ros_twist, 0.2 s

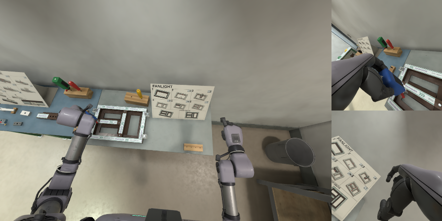R 402 -292 296, 61 -5 -79, 79 14 60, 31, tips 15 14 110, 24 78 111, 5 43 74, -11 40 66, -27 38 60. L 410 489 269, 0 -2 -100, -54 -84 2, 36, tips 13 -22 124, 23 -72 125, 5 -73 126, -12 -66 122, -32 -67 109. Base. Camera 216 4 944, 36 3 -93, 8 -100 0

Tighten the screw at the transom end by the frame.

right_twist: {linear: {x: 0.000, y: 0.000, z: 0.000}, angular: {x: 0.00, y: 0.00, z: 0.00}}
right_gripper: {position: 0.031}
right_thumb: {thumb_x: 0.000, thumb_y: 0.000, thumb_z: 0.000}
right_index: {index_x: 0.000, index_y: 0.000, index_z: 0.000}
right_middle: {middle_x: 0.000, middle_y: 0.000, middle_z: 0.000}
right_ring: {ring_x: 0.000, ring_y: 0.000, ring_z: 0.000}
right_little: {little_x: 0.000, little_y: 0.000, little_z: 0.000}
left_twist: {linear: {x: 0.091, y: 0.180, z: -0.021}, angular: {x: -0.01, y: 0.00, z: -0.25}}
left_gripper: {position: 0.020}
left_thumb: {thumb_x: 0.000, thumb_y: 0.000, thumb_z: 0.000}
left_index: {index_x: 0.000, index_y: 0.000, index_z: 0.000}
left_middle: {middle_x: 0.000, middle_y: 0.000, middle_z: 0.000}
left_ring: {ring_x: 0.000, ring_y: 0.000, ring_z: 0.000}
left_little: {little_x: 0.000, little_y: 0.000, little_z: 0.000}
cmd_vel: {linear: {x: 0.000, y: 0.000}, angular: {z: 0.00}}
